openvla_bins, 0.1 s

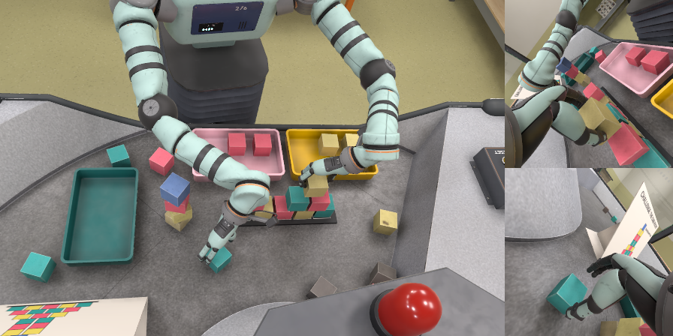R -81 200 993, -13 53 84, -70 56 -46, 69, tips 13 -2 105, 18 80 106, 3 80 105. L 160 34 1020, -13 52 84, 99 -1 15, 45, tips 12 -10 105, 18 -68 105, 3 -68 106. Base. Camera 1031, 13 -53 -84

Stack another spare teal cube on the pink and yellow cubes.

127 132 135 128 129 130 217 128 128 128 128 128 128 128 128 128 127 132 134 126 128 130 94 128 128 128 128 128 128 128 128 128 128 128 128
